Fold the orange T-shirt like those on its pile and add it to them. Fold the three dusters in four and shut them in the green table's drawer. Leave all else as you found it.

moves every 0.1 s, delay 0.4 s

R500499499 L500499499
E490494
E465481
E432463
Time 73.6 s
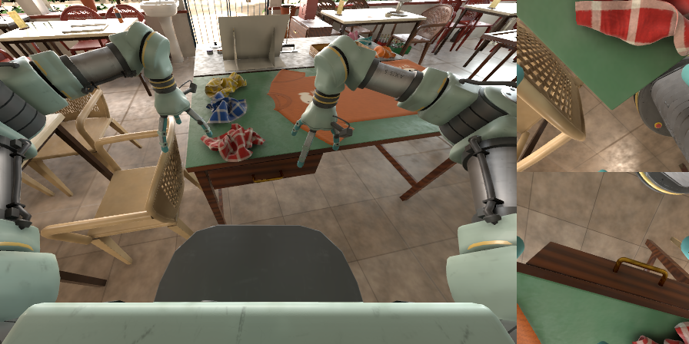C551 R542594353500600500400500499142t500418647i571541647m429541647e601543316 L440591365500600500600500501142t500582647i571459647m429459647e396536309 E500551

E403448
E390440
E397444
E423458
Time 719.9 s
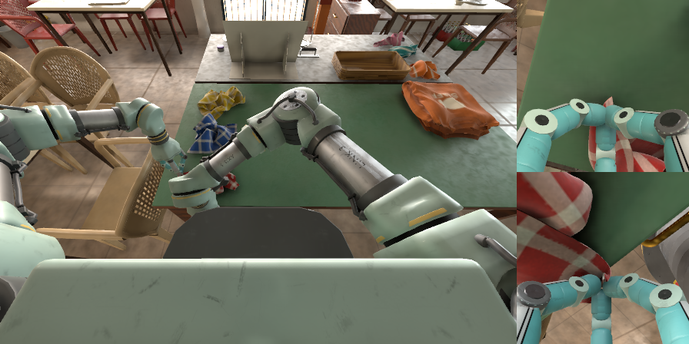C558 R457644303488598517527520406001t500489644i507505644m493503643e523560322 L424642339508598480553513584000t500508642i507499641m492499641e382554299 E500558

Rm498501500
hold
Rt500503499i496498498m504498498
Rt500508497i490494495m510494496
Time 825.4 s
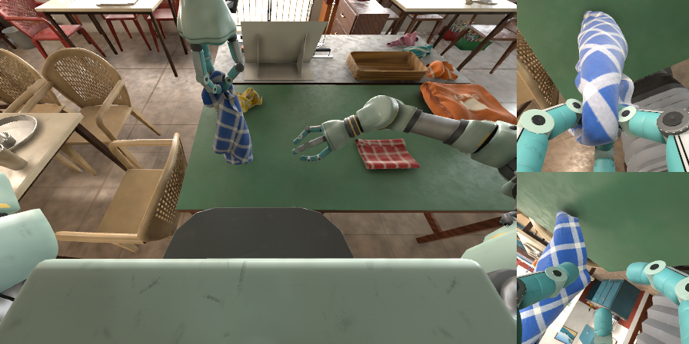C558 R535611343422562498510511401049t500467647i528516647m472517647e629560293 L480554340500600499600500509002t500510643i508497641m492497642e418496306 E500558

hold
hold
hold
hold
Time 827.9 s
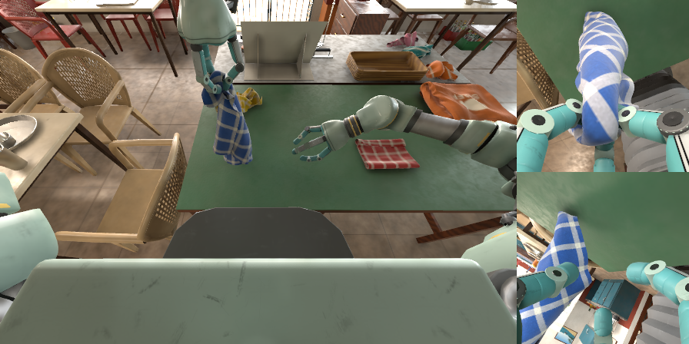C558 R535611343422562498510511401049t500467647i528516647m472517647e628560293 L480554340500600499600500509002t500510643i508497641m492497642e418496306 E500558

R497497500505497502500 L499499498500481500500
R497497500505496502500 L499499498500479500500
R496496500506496502500 L499499499500479500500
R496496500506496502500 L498499499500479500500
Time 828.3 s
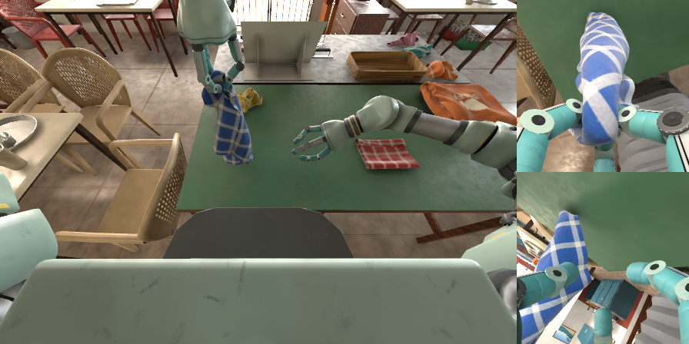C558 R535611343421561499511513402049t500467647i528516647m472517647e629560293 L480554340500600500598500518002t500510643i508497642m492497642e418496306 E500558

R496496499506497502500 L498499499500479500500
R496497499505497502500 L498499498500479500500
R496497499505497502500 L499498498500479500500
R496496500506496502500t500501500m500499500 L499498498500479500500
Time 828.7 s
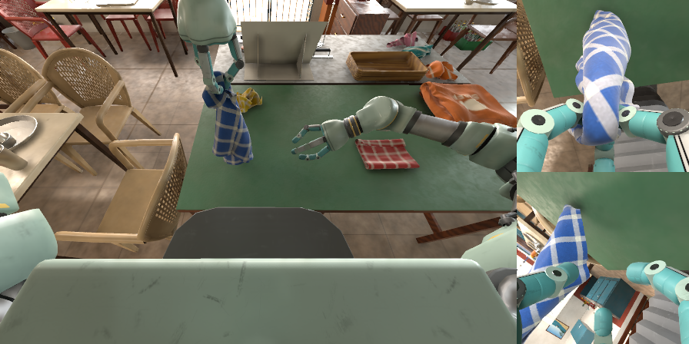C558 R534611343420559499515519403049t500467647i528516647m472517647e628561293 L480554340499600500592501540002t500510643i508497641m492497642e418496306 E500558

R495496500506496502500 L499498499501479500500
R495496500506496502500 L499498499501479500500
R495497499505496501500 L499499499501479500500
R496497499505497501500i499499500 L499499499500479500500
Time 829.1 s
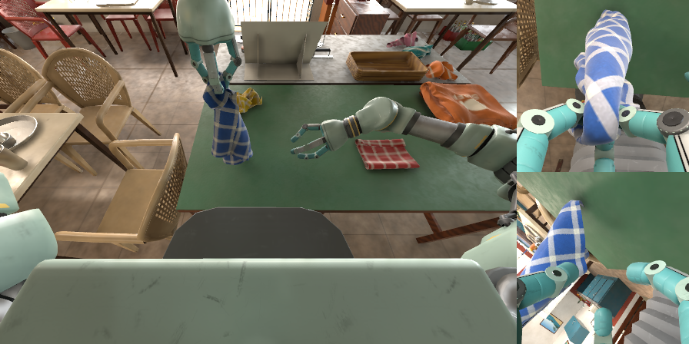C558 R533610343418557500518525405049t500467647i528516647m472516647e629562292 L480554340499600499580501560002t500510643i508497641m492497642e418496306 E500558

R496496499506497502500 L499499499500479500500
R496496500506497502500 L499498499500479500500
R495496500506496502500 L499498498500479500500
R495496500506496502500 L499498498500480500500
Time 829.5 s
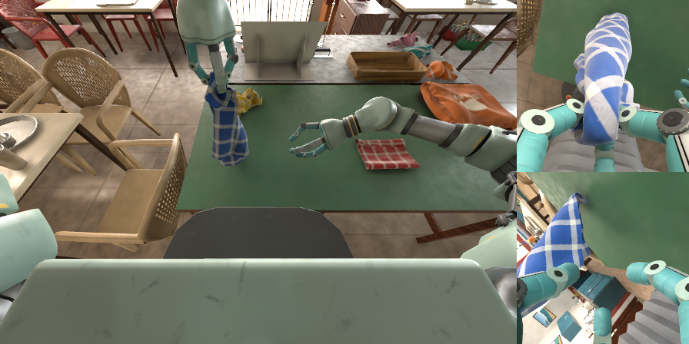C558 R532609343417556500522532408048t500468647i528516647m472516647e628563293 L480554340499600500563500578002t500510643i508497641m492497642e418496306 E500558

R495496499505496502500 L499499498500480500500
R495496499505497502500t500501500m501500500 L499499499500479500500
R495496499505497502500 L499499499500479500500
R495496499506496502500 L499498499500479500500
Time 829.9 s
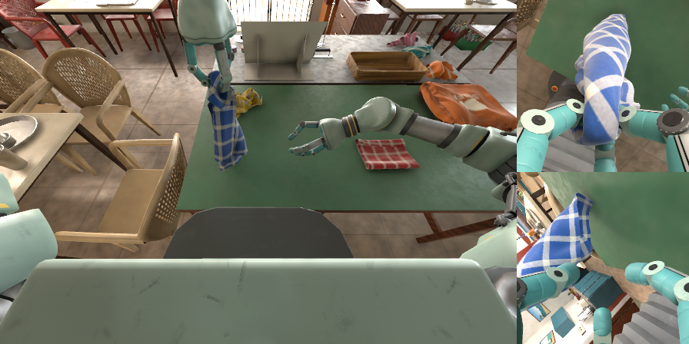C558 R531608344416554500525538411047t500468647i527516647m472516647e628564293 L480554340499600500543501590002t500510643i508497641m492497642e418496306 E500558

R495496499506496502500 L498498498500479500500
R495496500506496502500 L498498498501479500500e501498499
R494496500506497502500 L499499498501479500500
R494496499505497502500 L499499499501479500500
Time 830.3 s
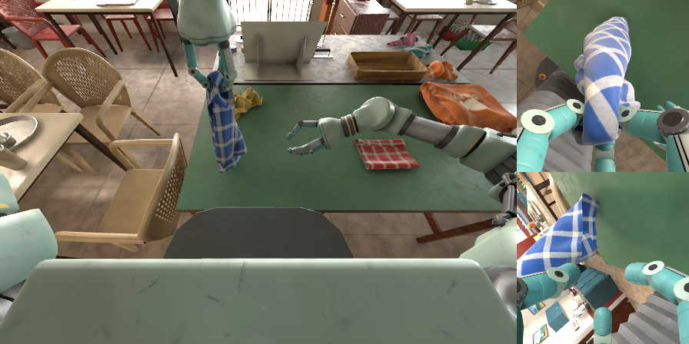C558 R529607344414552500527544414046t500469647i527516647m473516647e627565293 L480554340499600499521501598002t500510643i508497641m492498642e418496306 E500558

R494496499505497501500 L499499499500479500500
R494496499505497501500 L499498499500479500500
R494496499506497501500 L499498499500479500500
R494496499506497501500 L499498498500479500500
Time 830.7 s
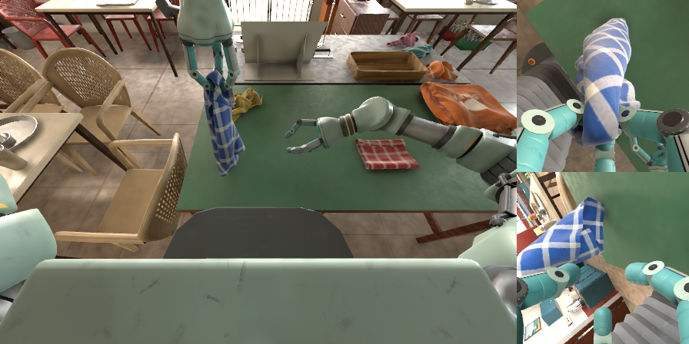C558 R528606344413550500529550419046t500469647i527516647m473516647e627566293 L480554340499600500497500600002t500510643i508497641m492498642e418495306 E500558

R494496499506497502500 L499498498500479500500
R494496500506498502500 L499498498500479500500
R494496500506498502500 L499499499500480500500
R493496499506498501500 L499499499500480500500
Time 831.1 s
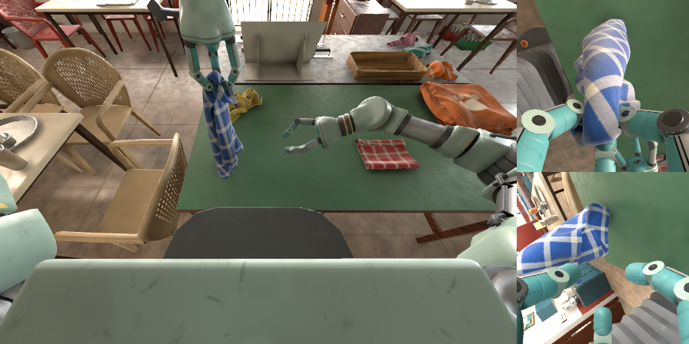C558 R526606344413549499531555423046t500469647i527516647m473516647e626567294 L480554340499600500474500596002t500510643i508497641m492498642e418495305 E500558

R493496499505497501500 L499499499500479500500
R493496499505497501500i499500500 L499499498500479500500
R493496499505497501500 L499498498500479500500
R493495499506497501500 L499498498500479500500
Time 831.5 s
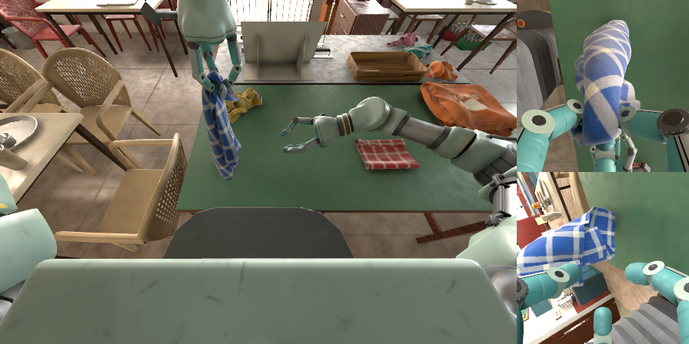C558 R525605344412547500532561428046t500469647i527516647m473516647e626568294 L480554340499600500452500588002t500510643i507497641m492498642e418495305 E500558

R493495499506497502500 L499498499501479500500
R493495499506497502500 L499498499501479500500
R492496499505497502500 L499499499501479500500
R492496499506497501500 L499499498500479500500
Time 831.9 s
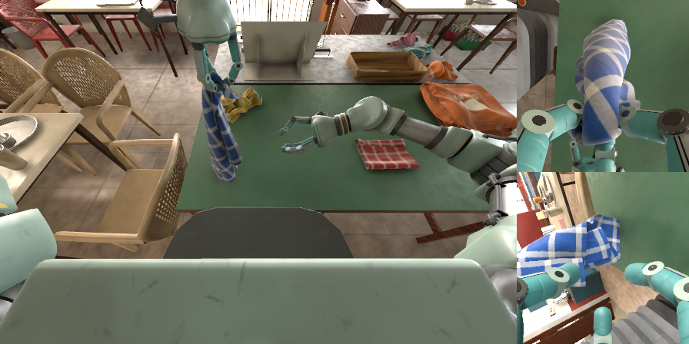C558 R523604344411546500534565432046t500469647i526516647m473516647e625569295 L480554340499600499433500574002t500510643i507497641m492498642e419495305 E500558

R492496499506498501500 L498499498500479499500
R493495499506498501500 L498498498500479499500
R492495499505497501500 L499498499500479500500
R492495499505497501500t500501500m501499500 L499498499500479500500
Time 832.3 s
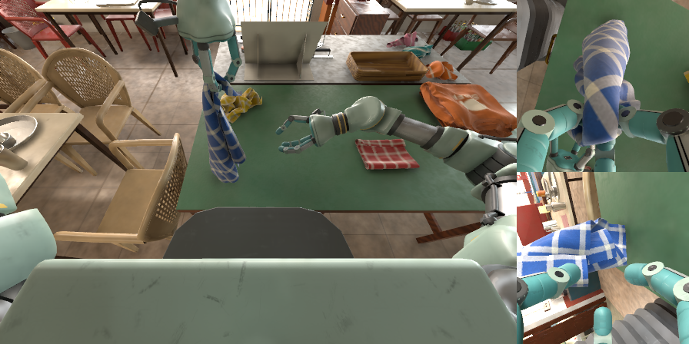C558 R520603344410544499534570438046t500469647i526516647m473516647e624570296 L480554340499600500417500556002t500510643i507497641m492498642e418495305 E500558

R492496499505497502500 L499498499500479500500
R492496500506497502500 L499498499500480500500e503498499
R493496499 L499498499500483500500
R494496499504498501500 L499499498500487500500
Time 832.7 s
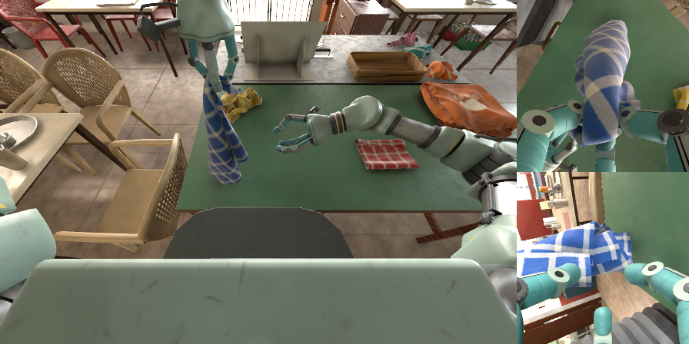C558 R518602344410543500535574443046t500469647i526516647m473516647e623571296 L480553340500600500406500535002t500510643i507497641m492498642e418495305 E500558

L499499498500491500500
hold
hold
hold
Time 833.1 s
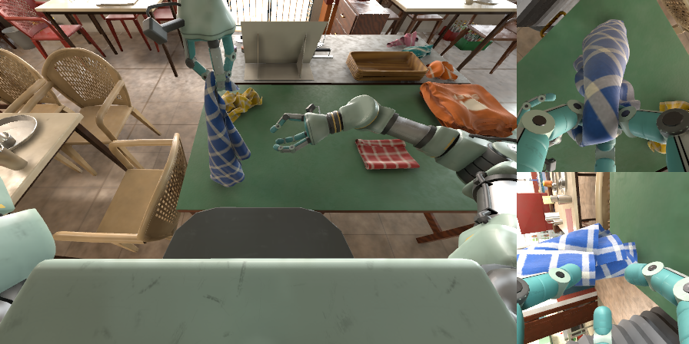C558 R516601344409541499535578449044t500470647i526516647m474515647e622572297 L480553340500600500401500514002t500510643i507497641m491498642e419494305 E500558

hold
hold
hold
hold
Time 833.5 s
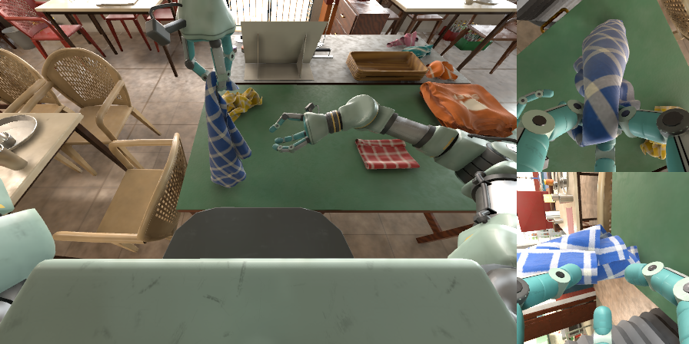C558 R515600345409540499535579450044t500470647i526516647m474515647e622572298 L480553340500600500400500508002t500510643i507497641m491498642e419494304 E500558

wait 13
R498498498 L499499499500503500500
R497498497 L499499499500507500500
R496499497 L499499499500512500500
R496499496500499499500 L499499499500515500500
R495499496 L500499498500518500500
R495499495i499499500 L500499498500519500500
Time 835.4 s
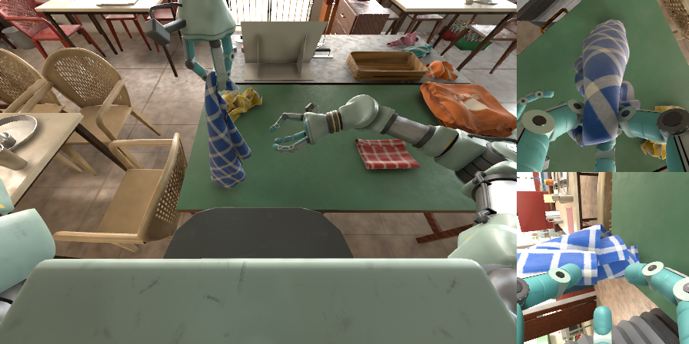C558 R515600344409540499535579450044t500470647i526516647m474515647e621572298 L480553340500600499400500509002t500510643i507497641m491498642e419494304 E500558

R495499495499499500500 L499499498500519500500
R495499495499499500500 L499498499500519500500
R495499495499498500500 L499498499500519499500
R495499495 L499499499500519499500
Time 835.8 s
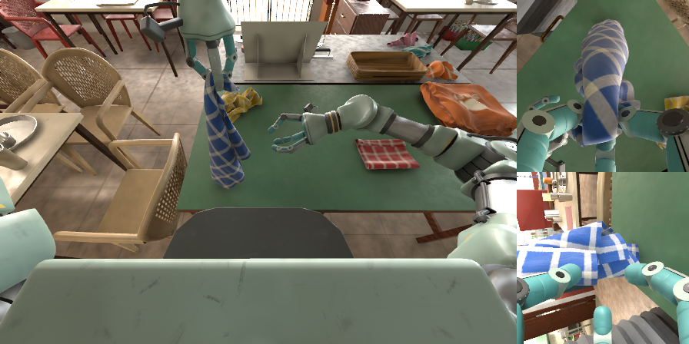C558 R514600344409541498536579450044t500470647i526516647m474515647e621572298 L480553340500600499403500526002t500510643i507497641m491498642e419494305 E500558

R495499496500499499500 L499499499500520500500
R496499496500499499500 L499499499501520500500
R496499496500499499500 L499498498501520500500
R496499495t500501500m501500500 L499498498500519500500
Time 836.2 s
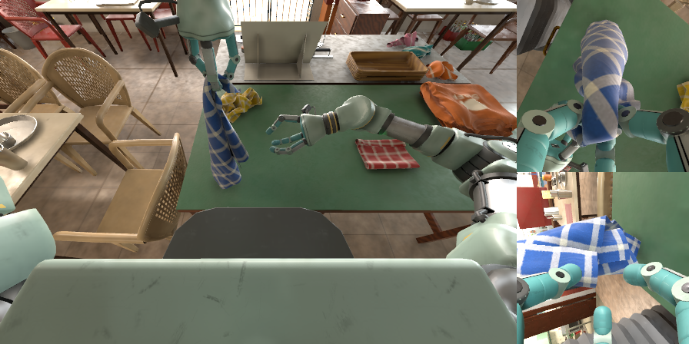C558 R513600342409541497537578450043t500470647i525515647m474515647e621572299 L480553340500600499411500546002t500510643i507497641m492498642e419494305 E500558

R495498495500499500500 L499499498500519500500
R495498495500499500500 L499499499500519500500
R495498496499498499500 L499499499500519500500
R495499495 L499499499500519500500
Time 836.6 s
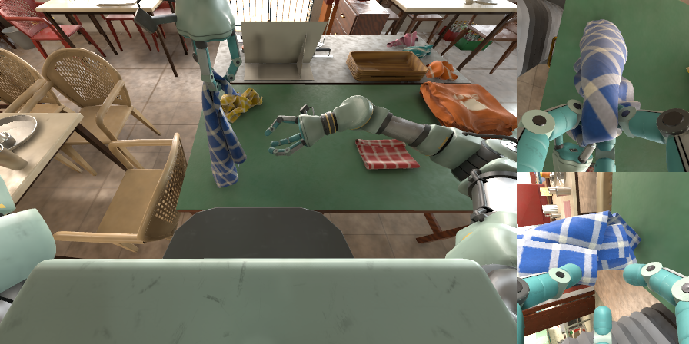C558 R512600341409542495538578450043t500470647i525515647m474515647e620572299 L480553340500600500424500565002t500510643i507497641m492498642e419494305 E500558

R495499495 L499499498500519500500
R495499495500499500500 L499499498500520500500
R495499495500499500500 L499499498500520500500
R496499495 L499499499500519499500
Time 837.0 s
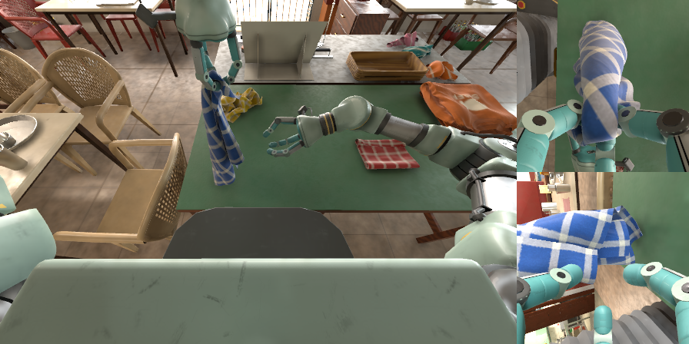C558 R510600340409542494539578451042t500471647i525515647m475515647e619572300 L480553340500600500440500580002t500510643i507497641m492498642e418494305 E500558

R496499495500499499500 L499499499500519499500
R496499496500499499500 L499499499500519500500
R495499496499498499500 L500498498500519500500
R495499495 L500498498500519500500
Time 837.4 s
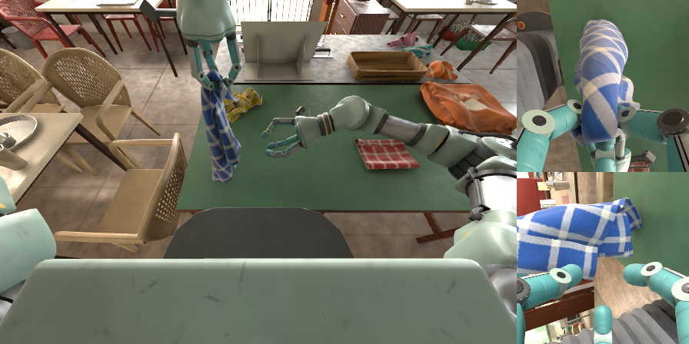C558 R509600339410542493540577451042t500471647i525515647m475515647e619572301 L480553340499600500459500591002t500510643i507497641m492498642e418494305 E500558

R495499495 L500498498500519500500
R496499495500499500500 L499499499500520500500
R496499496500499500500 L499499499500520500500
R496499496t500501500i498499499m502499499 L499499499500519500500
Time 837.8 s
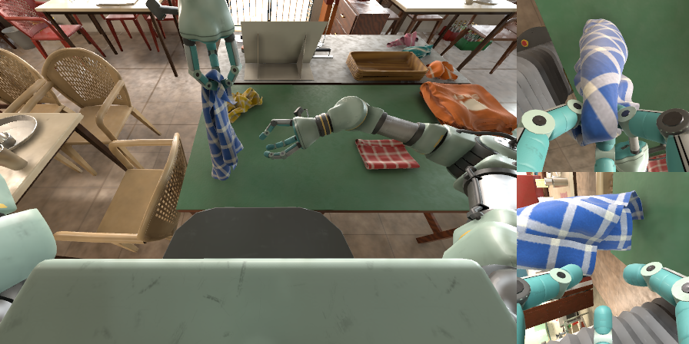C558 R508601338410543491542577451042t500471647i525515647m475515647e618571301 L480553340500600499479500598002t500510643i507497641m492498642e418495305 E500558

R495499495500499499500i499499500m501499500 L499499499500519500500
R495499495500499499500 L499499498500519500500
R495498495500498499500 L499499498500519500500
R495498495 L499499498501519499500
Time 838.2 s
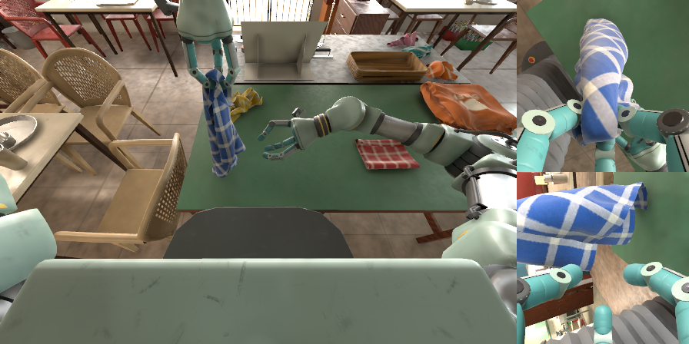C558 R507601336410543490542576451042t500471647i525515647m475515647e617571302 L480553340500600499501501600002t500510643i507497641m492498642e418495305 E500558

R495499495499499500500 L499499499501519499500
R495499495499499500500 L499499499500519500500
R496499496 L499498499500517500500
R497499497 L500498499500513500500
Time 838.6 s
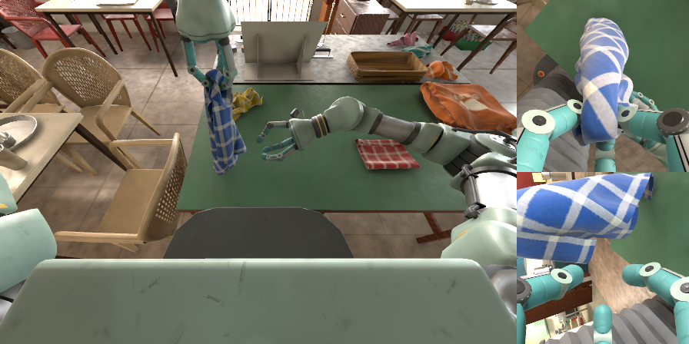C558 R505601335411544488544576452040t500472646i524514647m476514647e616571303 L480553340500600499525501597001t500510643i507497641m492498642e418495305 E500558

L500498499500508500500
R499499498
Re498498502 L499499498
hold
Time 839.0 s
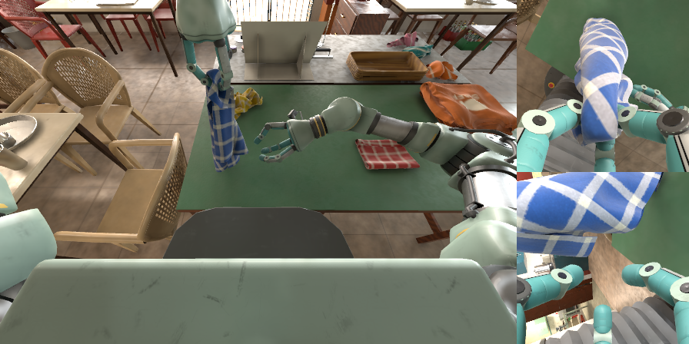C558 R504601334411544487544575451040t500472646i524514647m476514647e616571304 L480553340500600500542501591001t500510643i507497641m492498642e418495305 E500558

hold
hold
hold
hold
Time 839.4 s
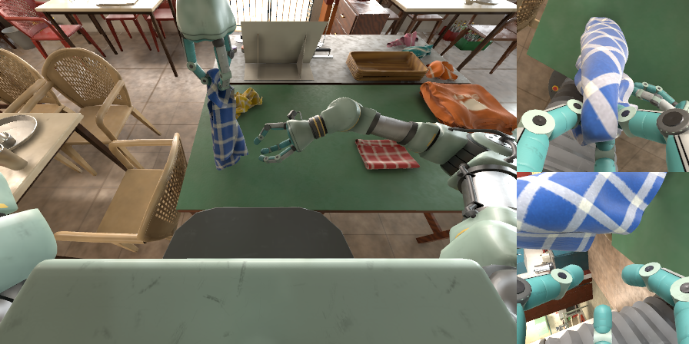C558 R504601334411544487544575451040t500472646i524514647m476514647e616571304 L480553340500600499546501589001t500510643i507497641m492498642e418495306 E500558

hold
hold
hold
hold
hold
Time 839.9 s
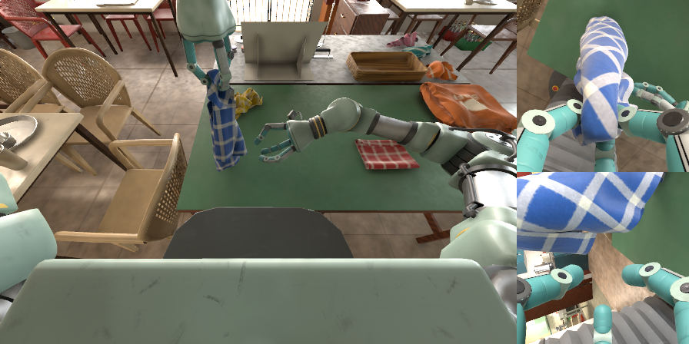C558 R504601334411544487544575451040t500472646i524514647m476514647e616571304 L480553340500600499546501589001t500510643i507497641m492498642e418495306 E500558

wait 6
R498499498497501499500
R497500496493503499500i499499500m502499500
R495501495488505498500t500501500i499500500m501500500
R494502494484507497500m501499500
R493502494481509497500
R492503494480509497500i499499500m501499500
R491502495480509497500t500501500m501500500
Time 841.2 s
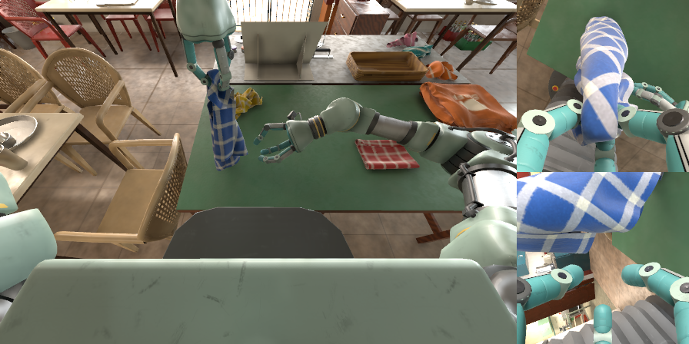C558 R504601333411544487544573447039t500472646i524514647m476514647e616571304 L480553340500600499546501589001t500510643i507497641m492498642e418495306 E500558

R490502495480509497500t500500501
R490502496479509496500t500504499i495497498m505497498
R490502497479510496500t500501500i499500500m501499500
R490502497479510496500t500501500
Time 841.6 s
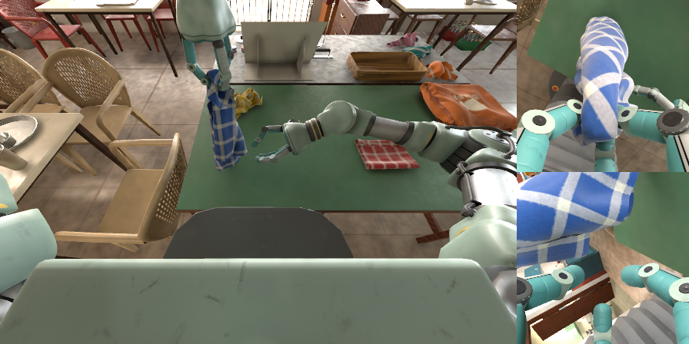C558 R502603332411544486540559430037t500473646i523513647m477513647e615570305 L480553340500600499546501589001t500510643i507497641m492498642e418495306 E500558

R490501497480510497500i501501500m499500500
R489501498480509497500t500501500i501500500m499500500
R489500498480509497500i500499500m501500500
R488500499480509497500m500500501
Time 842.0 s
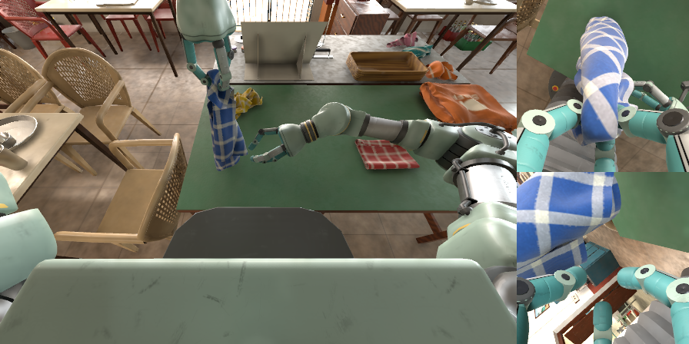C558 R499604331412544485534538414032t500475646i521512646m480512646e613569307 L480553340500600499546501589001t500510643i507497641m492498642e418495306 E500558

R488500499481509497500
R487500499486507497500i499500500
R487499500491504498500e488495510
R486499502m500500499
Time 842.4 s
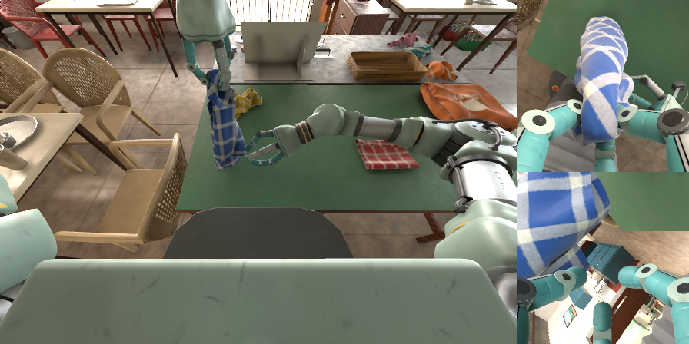C558 R495604331412544484525516405033t500475647i522512646m479512646e610569309 L480553340500600499546501589001t500510643i507497641m492498642e418495306 E500558

R485499503
R485499504
R485499504
R485499503
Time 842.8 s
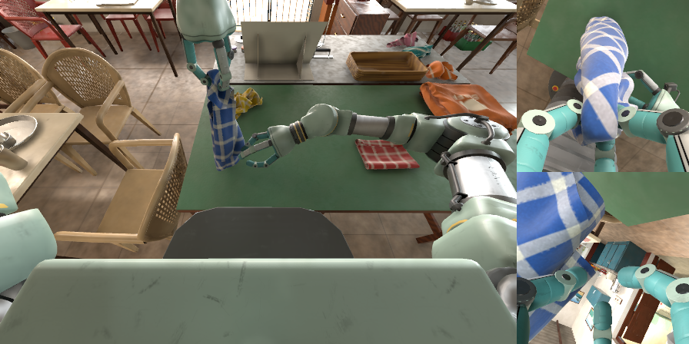C558 R491605331412544483519500402032t500476647i521512646m479512647e607567312 L480553340500600499546501589001t500510643i507497641m492498642e418495306 E500558

R485499502
R486499500
R487499499
R487499498
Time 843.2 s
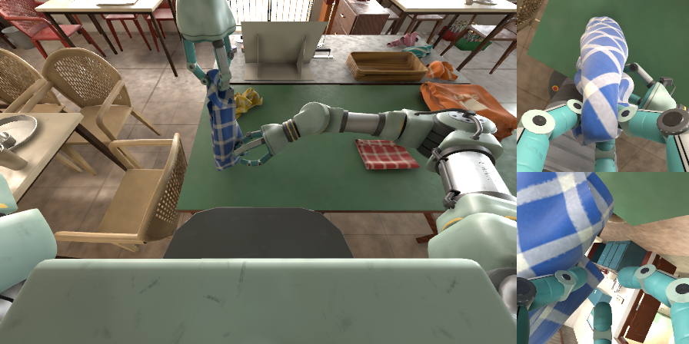C558 R487605332412544483519500402032t500476647i521512646m479512646e603567315 L480553340500600499546501589001t500510643i507497641m492498642e418495305 E500558

R488499499
R490498499
R492498499
hold
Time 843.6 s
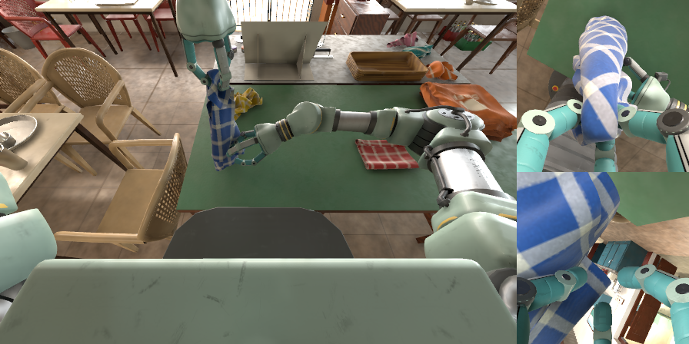C558 R482605333412544483519500402032t500476647i521512646m479512646e599567317 L480553340500600499546501589001t500510643i507497641m492498642e418495305 E500558

hold
hold
hold
hold
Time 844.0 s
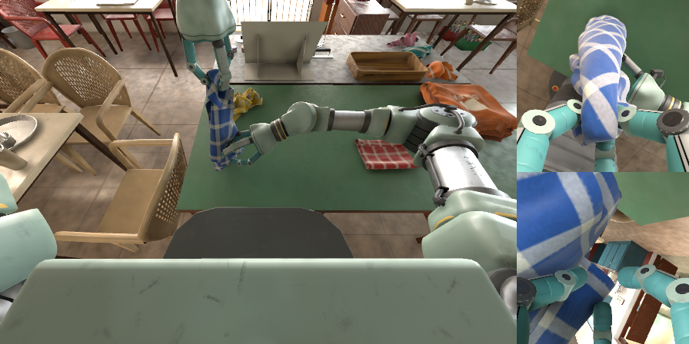C558 R479605333412544483519500402032t500476647i521512646m479512646e596566318 L480553340500600499546501589001t500510643i507497641m492498642e418495305 E500558

hold
R507498497502500501500
R516496496503499502500i501500500
R527492494506498503500
R535487493507496503500t500499500i501501500m499501500
R536483494509495504500
R532480495510495505500i501501500
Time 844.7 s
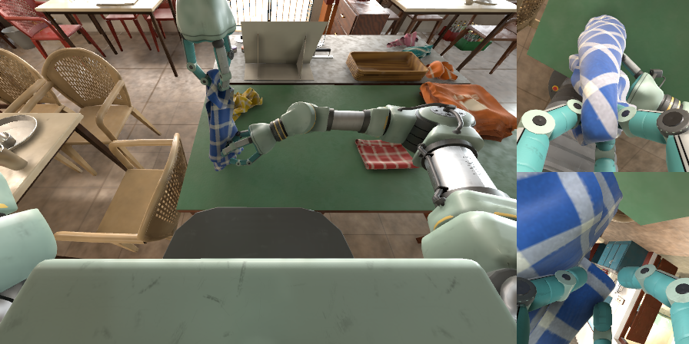C558 R479605333412544483519500402032t500476647i521512646m479512646e596566318 L480553340500600499546501589001t500510643i507497641m492498642e418495305 E500558

R526475497512495506500
R522470498514495507500t500499500m499501500
R518463499516495508500
R516459500516495509500t500499500i501501500m499501500
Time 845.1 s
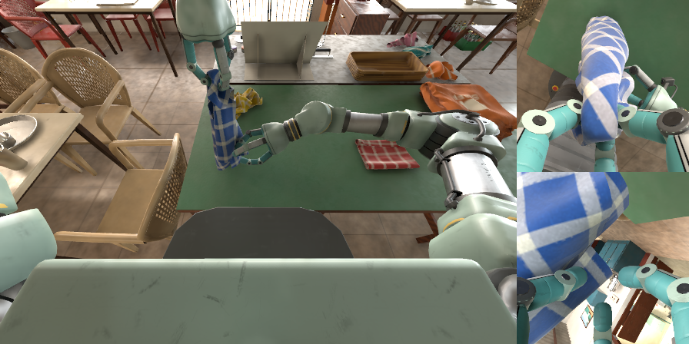C558 R489601331411542484522508403034t500475647i522512646m478512646e605567313 L480553340500600499546501589001t500510643i507497641m492498642e418495305 E500558

R512456500517495509500t500499500
R508456501517496508500t500499500i501501500m499500500
R504457500518496508500
R501459501519497508500t500499500i501500500m499500500
